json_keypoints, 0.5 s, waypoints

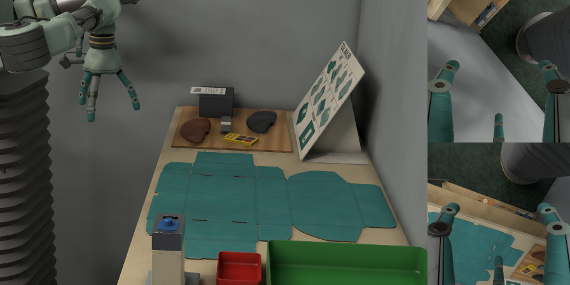R 443 -83 198, 0 0 -100, 0 100 0, 142, tips 0 -82 147, 71 41 147, -71 41 147. L 188 467 214, 0 -1 -100, 0 -100 1, 142, tips 0 82 147, 71 -41 147, -71 -41 147. Base. Camera 1038 -1649 707, -19 92 -34, 98 21 3
{"right": {"points": [443.0, -82.1, 318.1, 442.6, -163.7, 198.5, 442.9, -1.6, 197.7], "thumb": [0.0, -81.8, 146.7], "index": [70.7, 40.8, 146.7], "middle": [-70.7, 40.8, 146.7]}, "left": {"points": [188.3, 467.8, 333.7, 188.3, 386.1, 214.1, 188.2, 548.2, 213.2], "thumb": [0.0, 82.0, 146.6], "index": [71.1, -41.0, 146.5], "middle": [-71.1, -41.0, 146.5]}, "base": [0.0, 0.0, 0.000]}

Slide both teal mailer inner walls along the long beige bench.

{"right": {"points": [444.1, -88.2, 316.9, 443.7, -169.7, 197.3, 444.1, -7.6, 196.6]}, "left": {"points": [189.6, 461.7, 336.3, 189.6, 379.9, 216.8, 189.4, 542.0, 215.8]}, "base": [28.1, -104.1, 0.080]}
